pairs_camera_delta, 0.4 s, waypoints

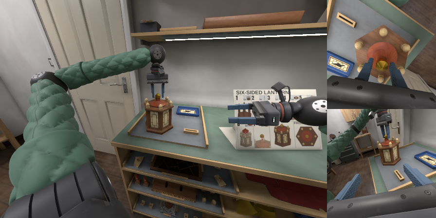R 268 16 430, -86 5 50, 45 -38 81, 110. L -31 -77 623, 1 90 43, -100 3 -4, 42. Base. Camera 418, 0 -90 -43

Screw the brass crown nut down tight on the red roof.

R: position x=+0 y=+0 z=+1 rotation rx=-0.1 ry=+0.1 rz=-0.2 | L: position x=+0 y=-1 z=-1 rotation rx=-0.3 ry=-44.5 rz=-21.0 | base forward=+0 left=+0 turn_left=+0.0
